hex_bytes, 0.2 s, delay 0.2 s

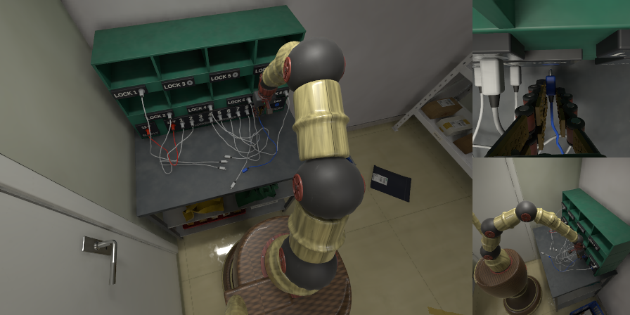R 115 811 726, -7 97 23, 96 0 27, 12. Base. Camera 1698, 0 87 50, 100 0 0

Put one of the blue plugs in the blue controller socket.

83E7FF80D800800800FFF800800800
